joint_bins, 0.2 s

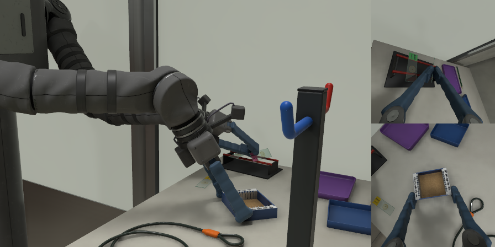R joints 63 18 -63 55 80 -69 15, 765 -105 22, 41 28 -87, 57 -82 0, 97. L joints 38 -14 -19 59 -31 -83 134, 758 143 60, 69 55 -47, 71 -39 59, 0. Camera 917 -757 317, -35 91 -21, 93 36 1

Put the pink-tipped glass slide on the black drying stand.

128 128 128 128 128 128 128 189 128 128 128 128 128 128 128 31
